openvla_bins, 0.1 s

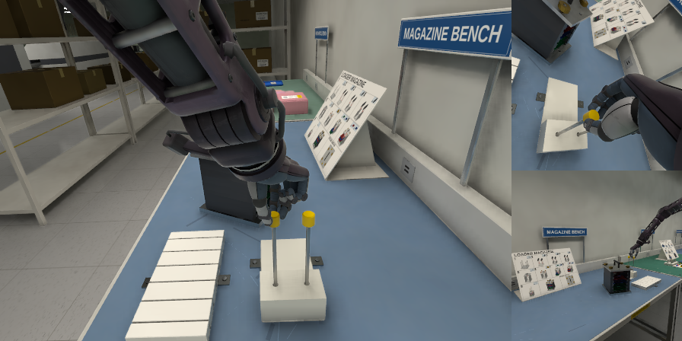R 23 64 406, 5 90 43, 51 -40 76, 10, tips 15 32 103, 19 55 105, 3 53 103, -8 34 55, -18 33 50. Base. Camera 415, -6 -90 -43

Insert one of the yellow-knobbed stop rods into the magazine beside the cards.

128 119 124 128 128 128 0 128 128 128 128 128 128 128 128 128 128 128 128 128 128 128 128 128 128
